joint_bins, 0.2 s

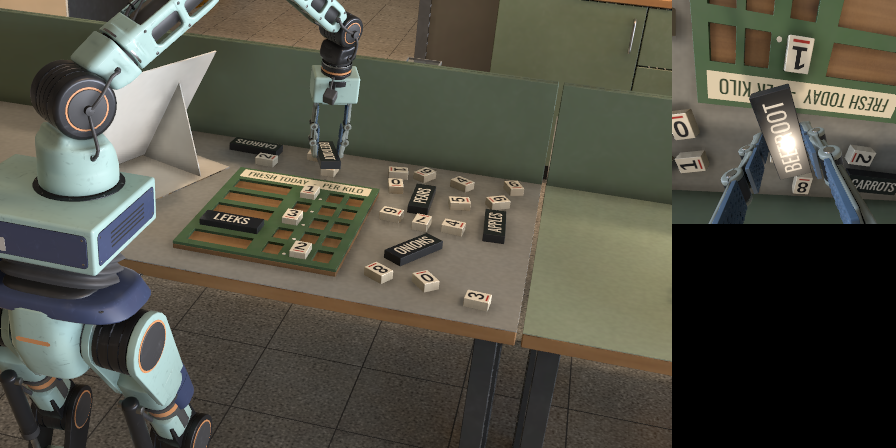R joints 37 50 12 76 0 49 -54, 590 -279 94, 15 9 -99, -40 92 2, 43. Torso joints 384. Base. Camera -1235 -748 850, 87 21 -45, 26 -96 6

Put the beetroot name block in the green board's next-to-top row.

139 117 142 151 120 128 85 62 128 128 128 128
